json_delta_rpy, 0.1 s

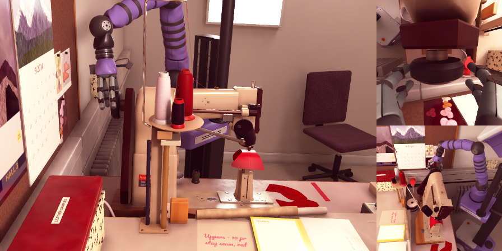R 510 122 1114, 8 27 -96, 68 69 25, 106, tips 18 -61 147, 18 61 147, -18 61 146, -18 -61 147. Camera 1263 1132 1515, -70 -62 -35, -67 74 5

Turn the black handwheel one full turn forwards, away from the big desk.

{"arm": {"position": {"x": 0.3, "y": -0.1, "z": 0.2}, "rotation": {"roll": -6.1, "pitch": 6.2, "yaw": -0.4}}}
